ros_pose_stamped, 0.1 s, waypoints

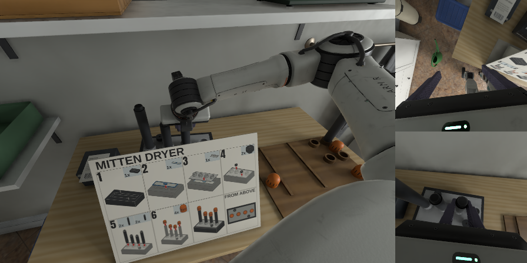R 552 -248 180, 53 -24 -82, -41 -91 0, 32. L 381 260 275, 0 0 -100, 20 -98 0, 128. Base. Head -32 42. Camera 141 -44 570, 63 -39 -67, -53 -85 0
right_pose: {position: {x: 0.5519, y: -0.2478, z: 0.1801}, orientation: {x: 0.932, y: -0.200, z: 0.296, w: 0.064}}
right_gripper: {position: 0.0323}
left_pose: {position: {x: 0.3807, y: 0.2597, z: 0.2753}, orientation: {x: -0.995, y: -0.099, z: 0.001, w: 0.001}}
left_gripper: {position: 0.1280}
base: {forward: 0.0000, left: 0.0000, turn_left: 0.000}
head: {pan: -0.559, tilt: 0.734}

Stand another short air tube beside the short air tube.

right_pose: {position: {x: 0.5519, y: -0.2477, z: 0.1697}, orientation: {x: 0.933, y: -0.200, z: 0.292, w: 0.063}}
right_gripper: {position: 0.0000}
left_pose: {position: {x: 0.3805, y: 0.2587, z: 0.2762}, orientation: {x: -0.996, y: -0.092, z: 0.002, w: 0.000}}
base: {forward: -0.0001, left: 0.0000, turn_left: 0.000}
